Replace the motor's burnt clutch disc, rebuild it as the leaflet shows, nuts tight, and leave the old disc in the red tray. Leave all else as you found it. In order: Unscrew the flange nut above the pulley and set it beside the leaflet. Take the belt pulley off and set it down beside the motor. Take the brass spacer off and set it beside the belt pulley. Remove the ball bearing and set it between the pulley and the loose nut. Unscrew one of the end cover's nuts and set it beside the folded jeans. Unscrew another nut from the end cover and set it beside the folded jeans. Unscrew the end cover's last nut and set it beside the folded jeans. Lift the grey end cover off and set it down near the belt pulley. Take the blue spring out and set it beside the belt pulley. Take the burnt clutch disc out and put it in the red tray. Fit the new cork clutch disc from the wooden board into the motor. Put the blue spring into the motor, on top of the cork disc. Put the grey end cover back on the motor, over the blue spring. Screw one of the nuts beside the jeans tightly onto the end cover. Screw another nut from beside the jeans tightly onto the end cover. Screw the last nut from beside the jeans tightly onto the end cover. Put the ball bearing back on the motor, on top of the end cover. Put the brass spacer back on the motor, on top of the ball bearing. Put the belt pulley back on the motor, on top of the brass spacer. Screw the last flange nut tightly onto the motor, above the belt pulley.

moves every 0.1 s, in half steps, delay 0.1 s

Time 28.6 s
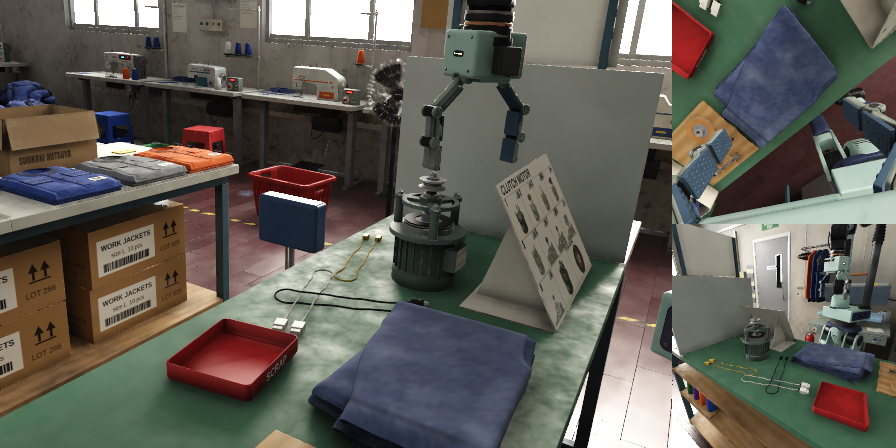C518 R551543459500600500585500553138e627443426

hold
B501498502
B505494509
B511488518
B517483527
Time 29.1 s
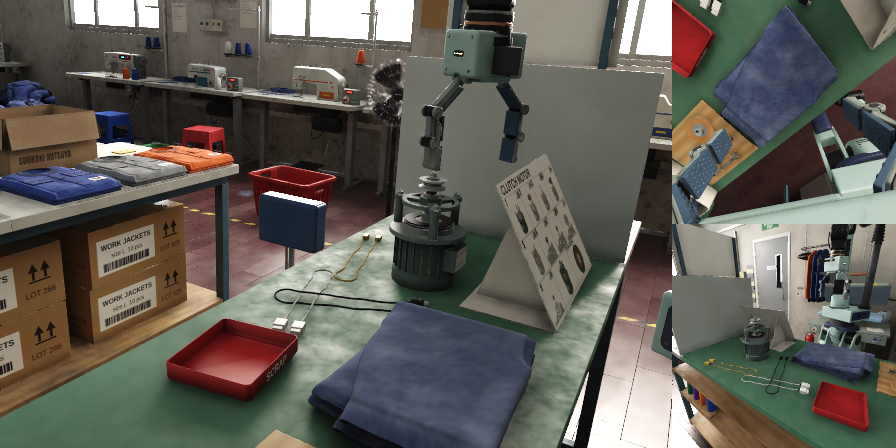C518 R551543459500600500584500555138e628443427

B522478535
B526473542
B529470547
B532468550
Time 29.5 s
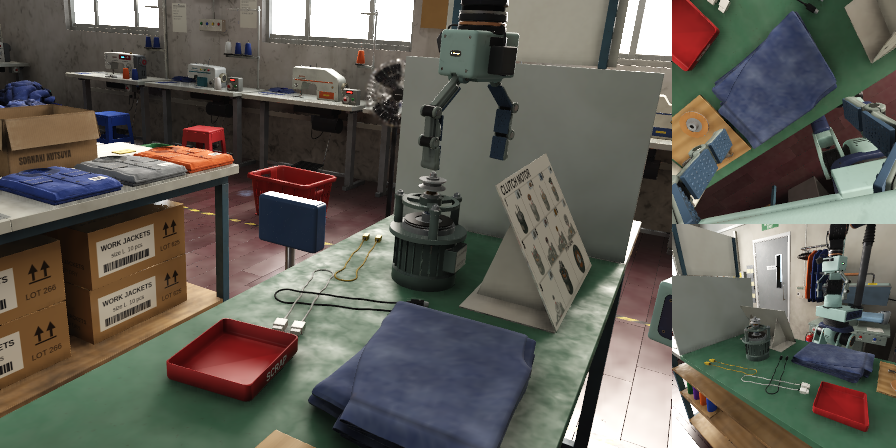C518 R549543461500600500577500564138e629443437

B534466553
B534466554
B533466554
B532468551
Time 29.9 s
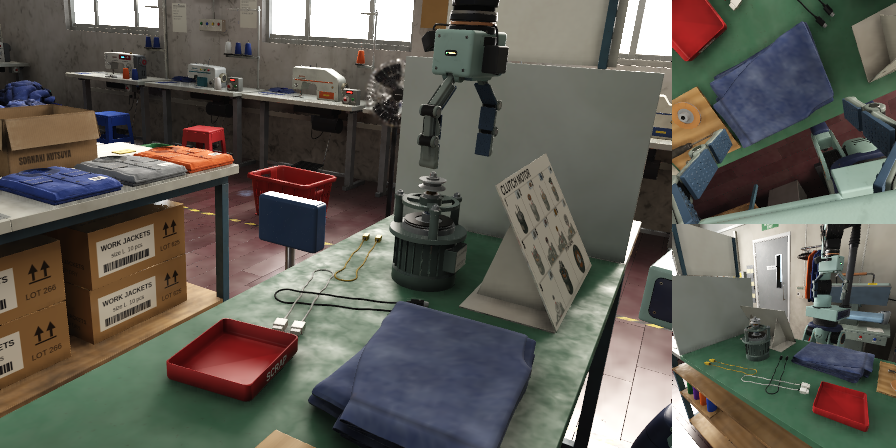C518 R546543465500600500566500575138e629443454

B530470547
B526474542
B522477536
B517482528
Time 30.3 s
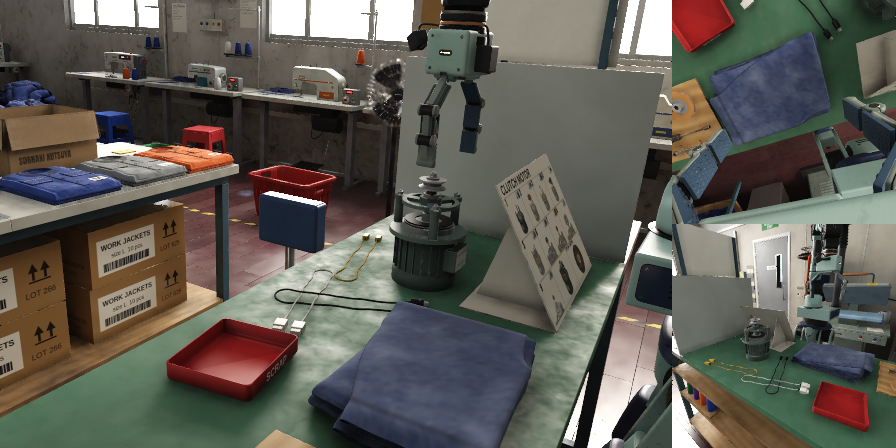C518 R544543468500600500555500584138e627443469

B511488519
B506494510
hold
hold
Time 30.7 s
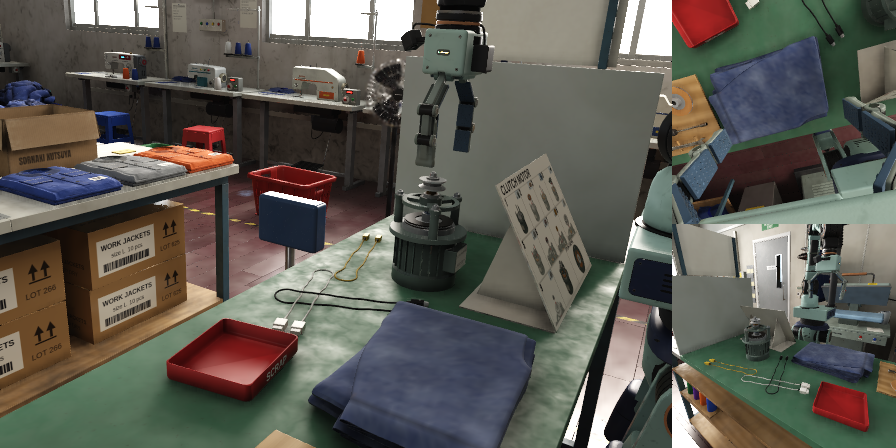C518 R542543469500600500551500586138e625443475

hold
hold
hold
R503502517500510500460
R505504536500522500460
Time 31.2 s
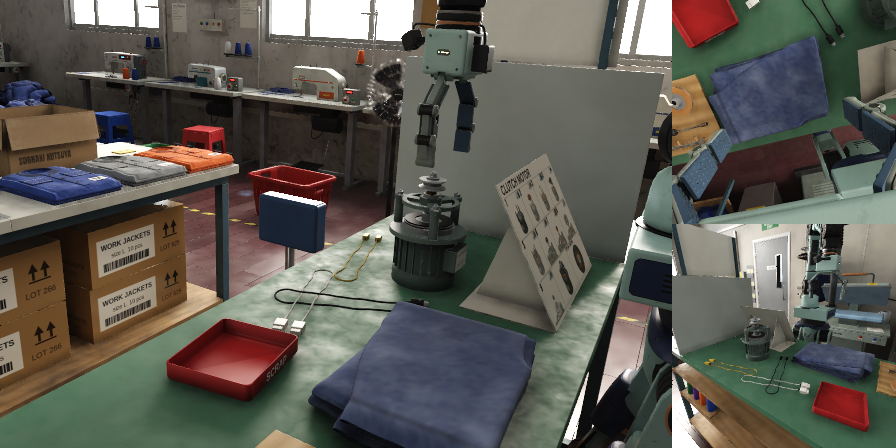C518 R542543469500600500551500586138e625443475

R506506552500530500460
R508508557500534500460
R509508560500536500460
R509508560500538500460
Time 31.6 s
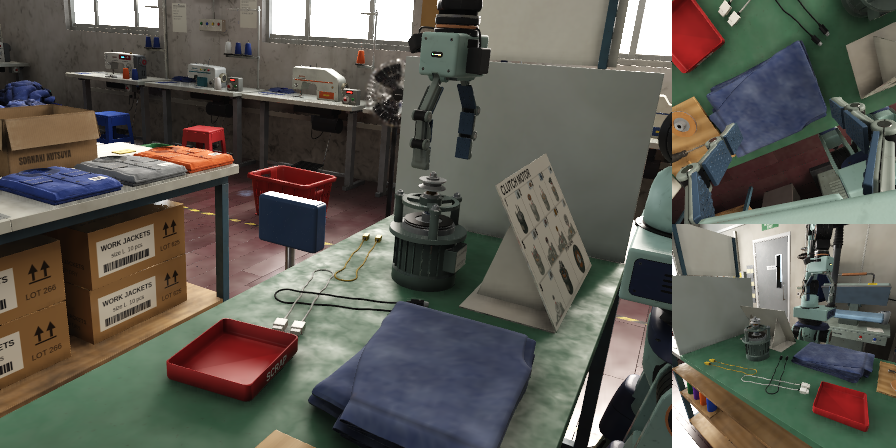C518 R544544478500600500567500574108e627443476

R507508559500536500460
R507508559502536501460
R507508559502536501460
R509508560500536500473
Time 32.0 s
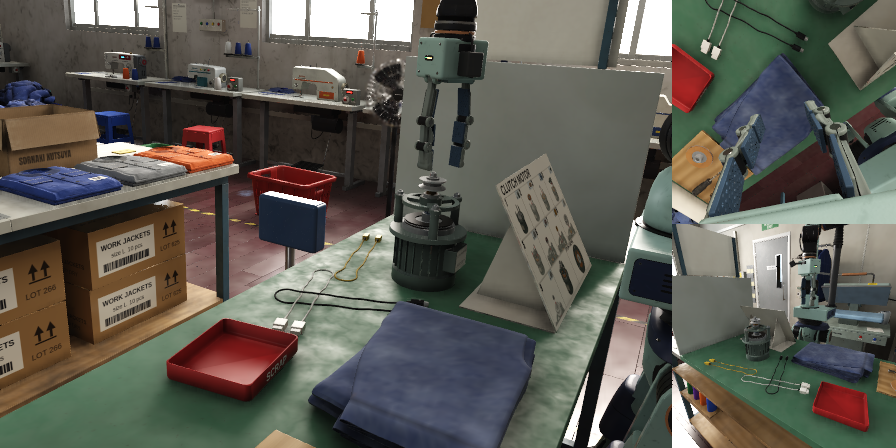C518 R546546492500600499585501552050e627443478

R509508560501536498500
R506508561501536498500
R507508559500536500500
R509508560502536501500
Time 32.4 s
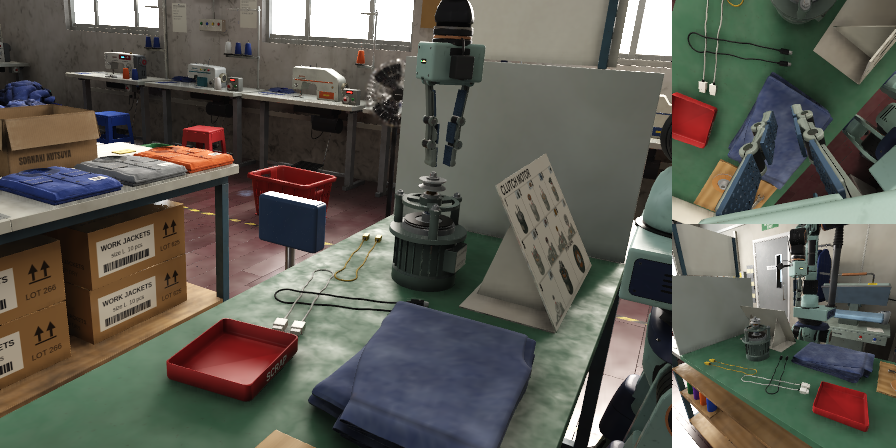C518 R548548505500600499596500527023e625443480

R509508560502536501500
R507508559500536500500
R507508559500536500500
R507508559502536501500
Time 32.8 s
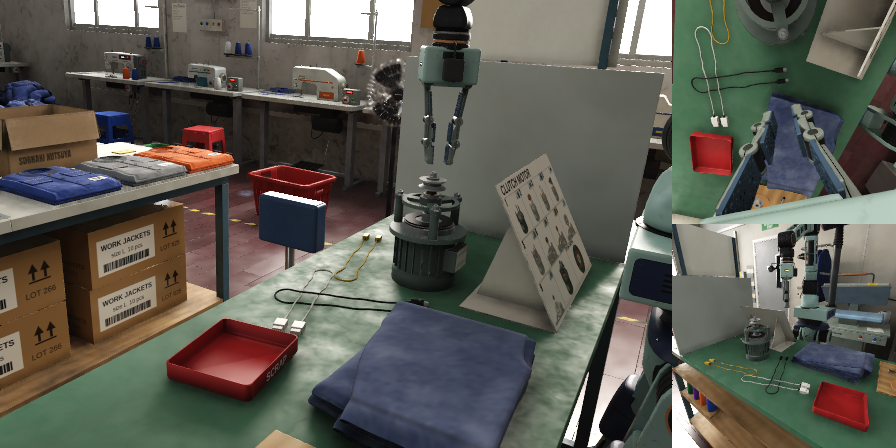C518 R549549518500600499600500500023e622444483

R509508560502536501500
R508508557500536500500
R509508560500538500500
R506508561500536500500
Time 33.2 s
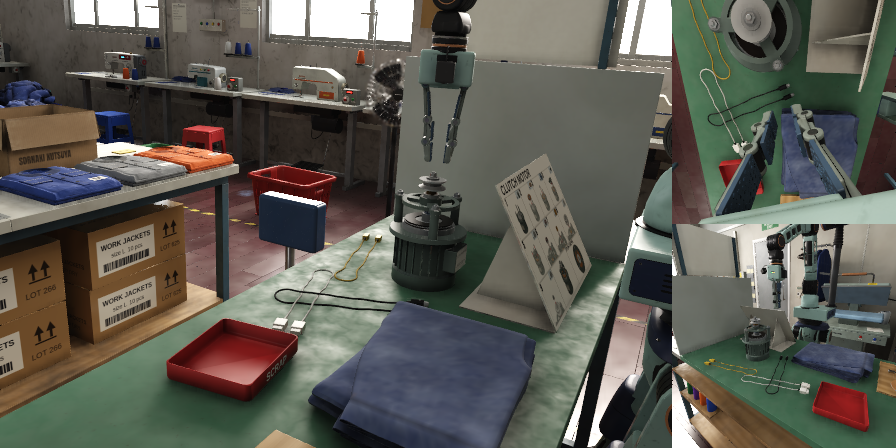C518 R551551530500600499596500473023e618445486

R509508560502536501500
R507508559503536499500
R509508560501536498500
R507508559500536500500
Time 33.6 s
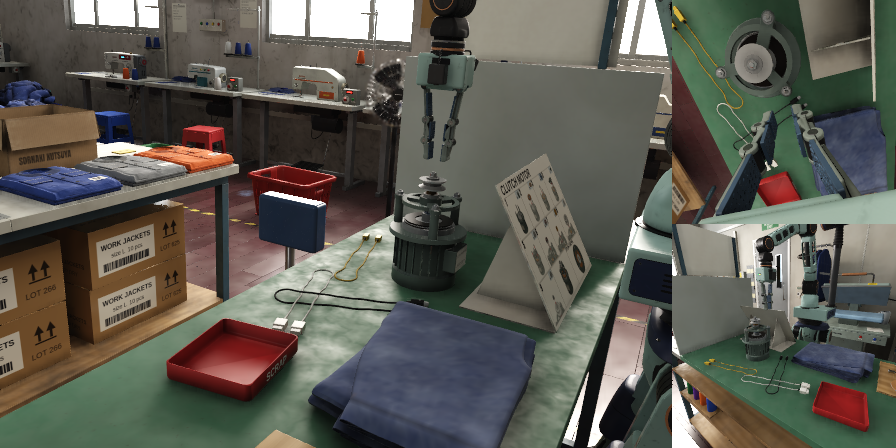C518 R553553544500600500585500447023e613448490

R507508559502536501500
R507510554502534501500
R506518547502536501500
R505528536500534500500
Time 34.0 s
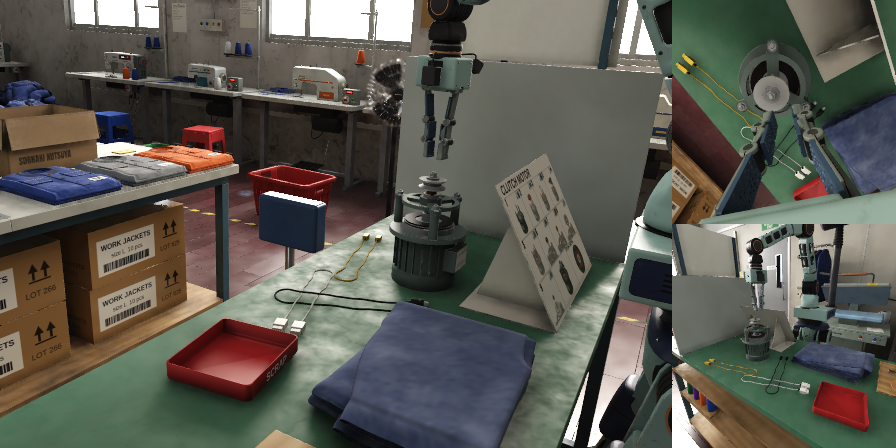C518 R555555556500600500568500426023e608451495

R504532520500528500500
R500528509502522501500
R500516500502512501500
hold
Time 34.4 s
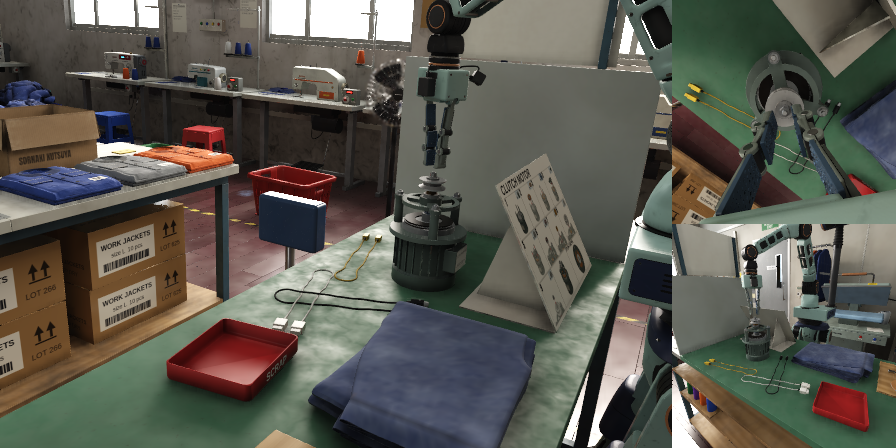C518 R556561561500600500550500413023e604454497

hold
hold
R500512500
R500522500
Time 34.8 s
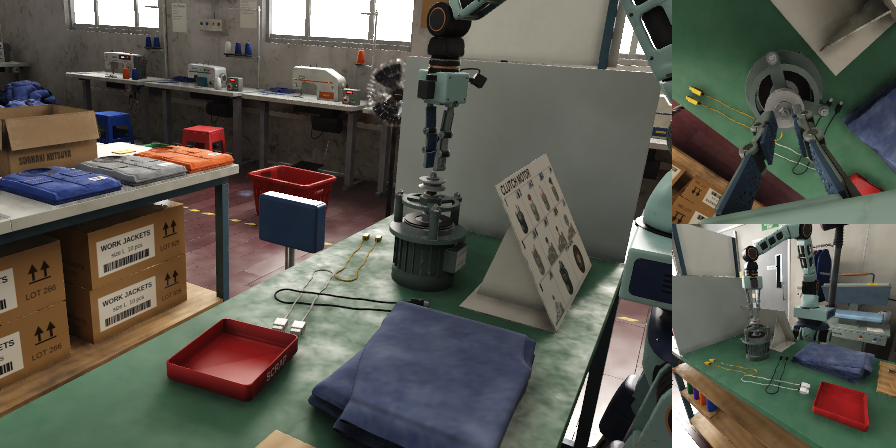C518 R556562561500600500549500413023e604454497

R500518500
hold
hold
R500500500500500500492
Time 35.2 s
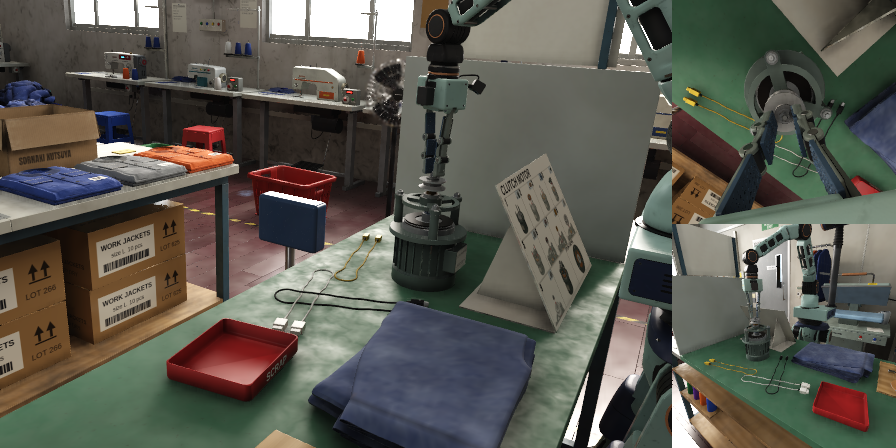C518 R556565561500600500549500413023e603454498

hold
hold
hold
hold
R500506500
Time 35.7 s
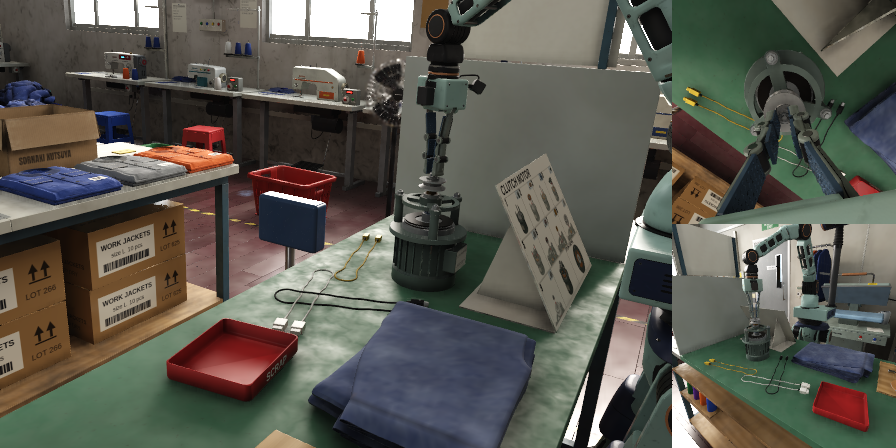C518 R556565561500600500549500413015e602454498

R500512500500500500485
hold
hold
hold
hold
